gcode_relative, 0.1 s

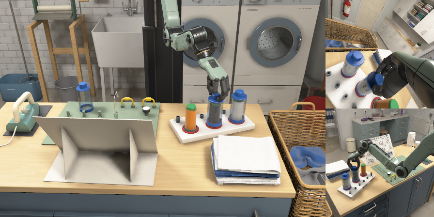R 679 190 1049, 1 -1 -100, 85 52 0, 42, tips 19 25 148, 31 86 149, 8 87 150, -13 48 80. Camera 1926 -94 1725, -86 3 -51, 5 100 -2

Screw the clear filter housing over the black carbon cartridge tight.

G91 G1 X-0.6 Y0.7 Z0.1 A0.0 B-0.1 C7.3 S41.8
